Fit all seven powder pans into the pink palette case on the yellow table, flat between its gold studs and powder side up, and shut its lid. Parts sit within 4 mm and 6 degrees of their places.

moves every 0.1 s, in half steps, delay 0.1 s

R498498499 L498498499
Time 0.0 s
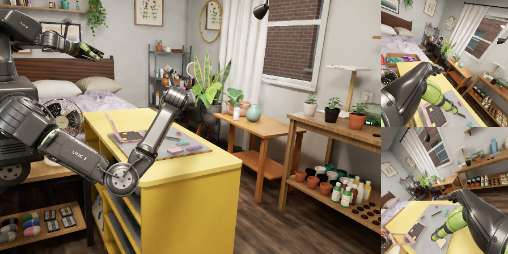C516 R487557534450540577581489558096t515488623i521606624m504606625r487607622l472604602e457593440 L396521605586545522518512402096t515512623i521394624m504394625r487393622l472396602e288512594

R498492499 L498492499
R498478499e500482500 L498478499e500482500
R499462497e500464500 L499462497e500464500
R499450497e500454500 L499452497e501454498
R499448497e502452501 L499448497e499454497
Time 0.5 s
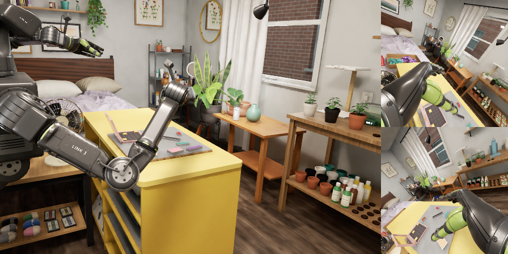C516 R487551534450540577581489558096t515488623i521606624m504606625r487607622l472604602e457589441 L396515605586545522518512402096t515512623i521394624m504394625r487393622l472396602e288509593

R498452499e502456501 L498452499e498456499
R498462499e498462499 L497460498e499460502
R498478499e495474497 L497476498e500470504
hold
hold
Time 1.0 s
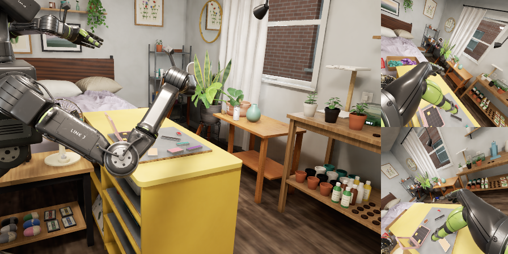C516 R487542534450540577581490558096t515488623i521606624m504606625r487607622l472604602e457578440 L396506605586545522518512402096t515512623i521394624m504394625r487393622l472396602e288498594

hold
hold
hold
B501499503
B503496512
B506492524
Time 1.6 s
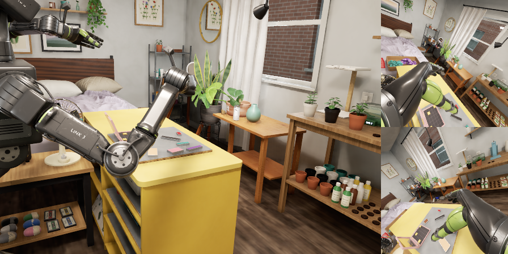C516 R487542534450540577581489558096t515488623i521606624m504606625r487607622l472604602e457578441 L396506605586545522519512402096t515512623i521394624m504394625r487393622l472396602e288498593

B509488537
B511484548
B514481558
B516479565
B518477571
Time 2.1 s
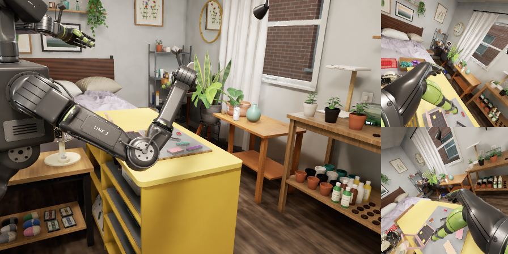C516 R487542552439540569571489569096t515488623i521606624m504606625r487607622l472604602e471578455 L386506608582545535533512406096t515512623i521394624m504394625r487393622l472396602e281497581

B519475576
B519475576
L501498498 B519476576
B518477572
B517479567
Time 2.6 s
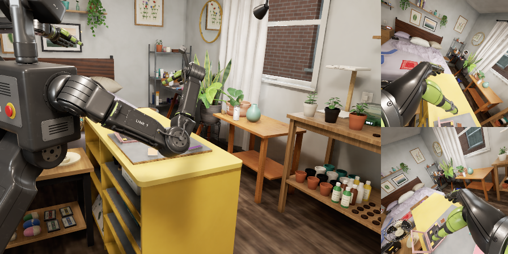C516 R480542583423540549549490586096t515488623i521606624m504606625r487607622l472604602e491578486 L367506610569545556557512419096t515512623i521394624m504394625r487393622l472396602e274497554

B514481559
B512484549
B509487538
B506491526
B503496513
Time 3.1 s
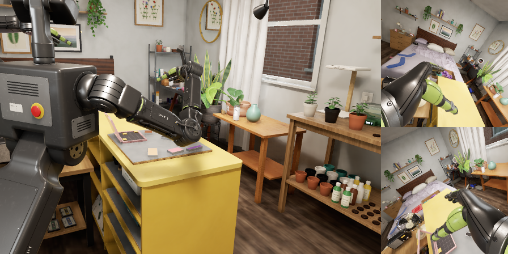C516 R469542605414540532530490595096t515488623i521606624m504606625r487607622l472604602e500578512 L353506608556545569573512433096t515512623i521394624m504394625r487393622l472396602e273497534

hold
hold
hold
hold
hold
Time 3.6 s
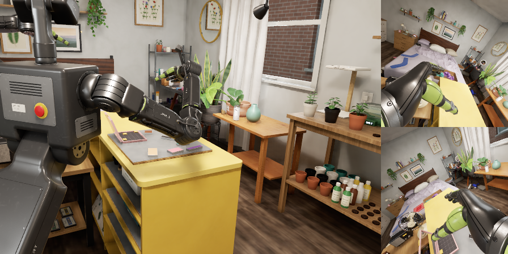C516 R467542608414540530528489595096t515488623i521606624m504606625r487607622l472604602e500578515 L351506607555545570574512434096t515512623i521394624m504394625r487393622l472396602e273497532

hold
Ri499500500m500492500r500498500
Ri497500500m500470494r500475500l501490505
Ri495500500m501447474r501445484l504460505
Ri495500500m502448453r502440459l507438484
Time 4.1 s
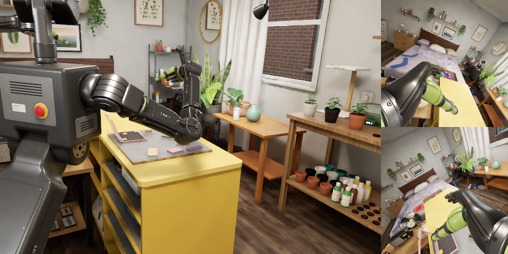C516 R467542608414540530528490595096t515488623i520606624m504596625r487601622l472603603e500578515 L351506607555545570574512434096t515512623i521394624m504394625r487393622l472396602e273497532

Rm502468456r503460446l506447457
Rr501486461l503474455
Rm501499492r501498483l500497472
Rm500500498r500500495l500500493
Rl501500498
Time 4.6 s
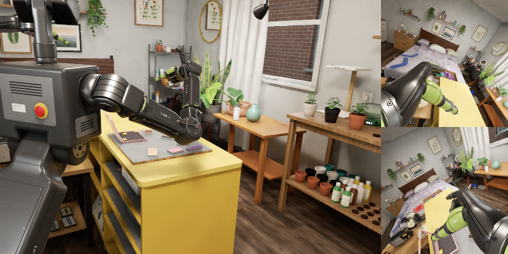C516 R467542608414540530528490595072t515488623i515605624m506543575r490540568l478539564e500578515 L351506607555545570574512434096t515512623i521394624m504394625r487393622l472396602e273497532

Rl501500498
hold
hold
Rl500500499
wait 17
R503512499t500505502i500490502
R505528503499500495500t500512502i500483502
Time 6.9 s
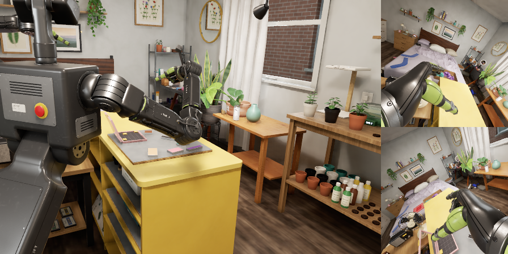C516 R467542608414540530528489595072t515488623i515605624m506544575r490540566l479539560e500578515 L351506607555545570574512434096t515512623i521394624m504394625r487393622l472396602e273497532

R508540507494502487500t500511501i500484501
R508548510492504479500t500512500i500489500
R510556511490506471500t500509500i500489500
R511562513486506468500t500511500i500488500
R511562513486506468500t500512500i500489500
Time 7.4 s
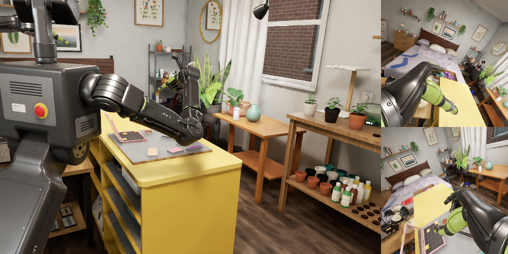C516 R470556611423557529529491595044t515505625i515583626m506544575r490540566l479539560e501578513 L351506607555545570574512434096t515512623i521394624m504394625r487393622l472396602e273497532

R511564513487506467500t500510500i500495500e499496506
R510564515487506467500t500510500i500496500
R510564515486506468500t500501500i500495500
R510564515486506468500t500511498i501484497m500500498r500501498l500500498
R508566514486506468500t500502499i500497499m500500499r500501500l501500500
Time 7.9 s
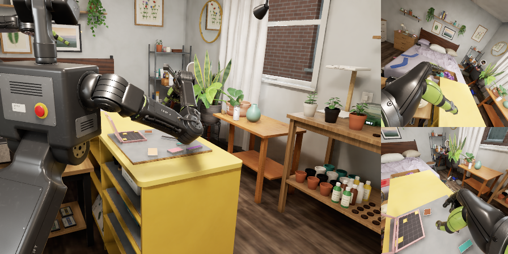C516 R473575615445580523532494595026t515517625i515572626m506544574r490540566l479539560e501577515 L351506607555545570574512434096t515512623i521394624m504394625r487393622l472396602e273497532

R508566514486506466500t501514497i501490497m500500498r500500499l500500499
R508566514485506467500t500499501i499508502m500500501r500500501l500500501e485502521
R507568516485506467500i499507501e481504524
R507568516486504468500r500500501e479504523
R508566514486504468500e478504524
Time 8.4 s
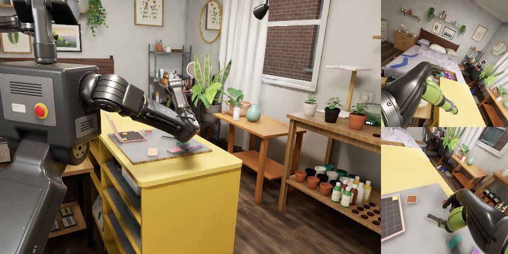C516 R476595619473596512535498594020t515522624i515571625m506543574r490541566l478539559e498577519 L351506607555545570574512434096t515512623i521394624m504394625r487393622l472396602e273497532

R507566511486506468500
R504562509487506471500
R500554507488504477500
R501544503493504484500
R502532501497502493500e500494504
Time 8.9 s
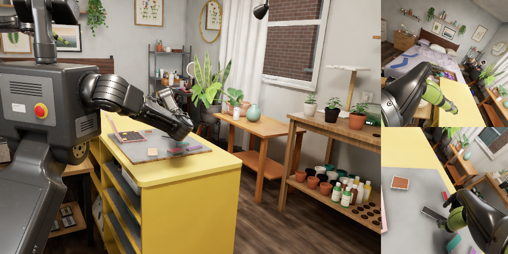C516 R478612621498600501538500592022t515521625i515573625m506544574r490540566l478539560e493578525 L351506607555545570574512434096t515512623i521394624m504394625r487393622l472396602e273497532

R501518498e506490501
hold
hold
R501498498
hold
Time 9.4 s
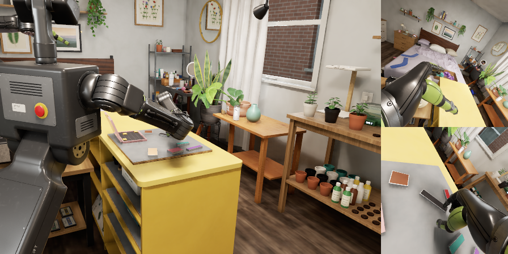C516 R479616621500600500539500592022t515521625i515573625m506544574r490540566l478539560e493577526 L351506607555545570574512434096t515512623i521394624m504394625r487393622l472396602e273497532

R501496498
R499486502
R498476508500502500500
R490476524500506500500
R483484544500506500500
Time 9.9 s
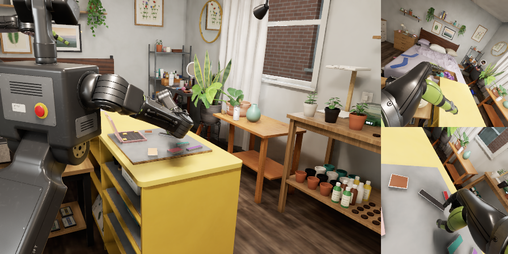C516 R479613623500600500540500592022t515521625i515573625m506544574r490540566l478539560e492576527 L351506607555545570574512434096t515512623i521394624m504394625r487393622l472396602e273497532

R479498550500506500500e465472547
R483512548501506498500e466474540
R491520530503506499500e476488525
R496522511e488500509
hold
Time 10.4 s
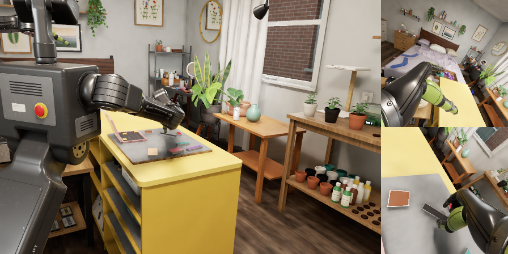C516 R474615634500600500545500589022t515521625i515573625m506544574r490540566l478539560e484570538 L351506608555546570574512434096t515512623i521394624m504394625r487393622l472396602e273497532

R502502497
hold
hold
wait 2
R502496497
hold
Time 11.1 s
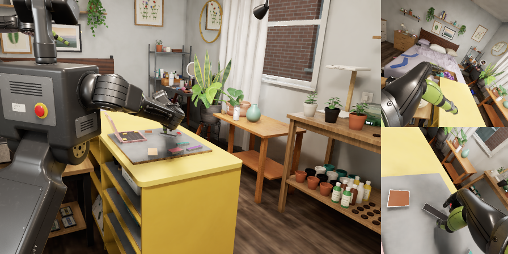C516 R474616634500600501545499589022t515521625i515573625m506544574r490540566l478539560e484571538 L351506608555545570574512434096t515512623i521394624m504394625r487393622l472396602e273497532

hold
hold
R501500498
R501504498497500501500
R500508496
R499508497
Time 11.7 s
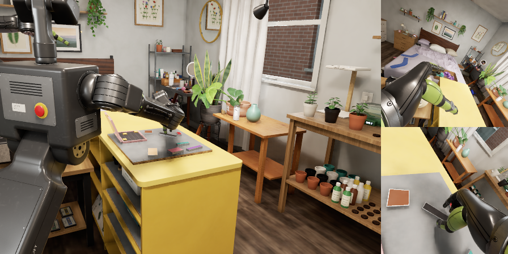C516 R475617634500600499545501589022t515521625i515573625m506544574r490540566l478539560e484571538 L351506607555545570574512434096t515512623i521394624m504394625r487393622l472396602e273497532

R501508498
R501508498
R502508497
R502508497
R502508497
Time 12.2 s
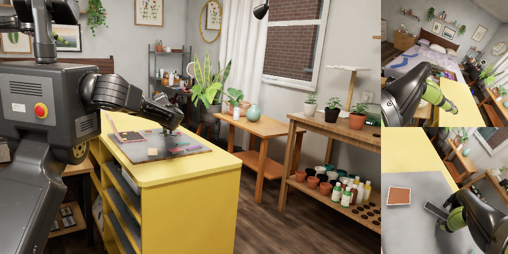C516 R475620634500600499545501589022t515521625i515573625m506544574r490540566l478539560e483571538 L351506607555545570574512434096t515512623i521394624m504394625r487393622l472396602e273497532

R501510498
R501508498
R499508497
R499498497
hold
